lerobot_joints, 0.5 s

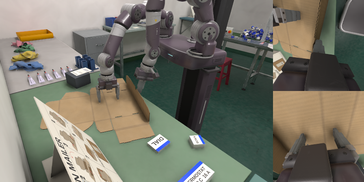R joints -27 67 14 64 0 35 -61, 502 32 15, 0 0 -100, 100 -5 0, 93. L joints -20 20 49 113 13 -18 -87, 346 101 71, 27 -3 -96, -96 7 -27, 0. Torso joints 740. Base. Camera 679 837 545, -34 -79 -51, -92 38 2
{"right_j1.pos": -26.6, "right_j2.pos": 66.7, "right_j3.pos": 13.7, "right_j4.pos": 64.1, "right_j5.pos": -0.1, "right_j6.pos": 35.4, "right_j7.pos": -60.6, "right_grip.pos": 99, "left_j1.pos": -19.9, "left_j2.pos": 20.0, "left_j3.pos": 48.8, "left_j4.pos": 113.3, "left_j5.pos": 12.9, "left_j6.pos": -17.7, "left_j7.pos": -86.9, "left_grip.pos": 0, "t1.pos": 740.0, "forward.pos": 0.0, "left.pos": 0.0, "turn_left.pos": 0.0}

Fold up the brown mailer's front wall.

{"right_j1.pos": -27.0, "right_j2.pos": 67.8, "right_j3.pos": 14.1, "right_j4.pos": 63.8, "right_j5.pos": -0.1, "right_j6.pos": 34.3, "right_j7.pos": -60.1, "right_grip.pos": 100, "left_j1.pos": -16.2, "left_j2.pos": 30.0, "left_j3.pos": 44.7, "left_j4.pos": 102.8, "left_j5.pos": 15.8, "left_j6.pos": -13.1, "left_j7.pos": -91.1, "left_grip.pos": 0, "t1.pos": 739.0, "forward.pos": -0.1, "left.pos": -0.1, "turn_left.pos": 0.0}
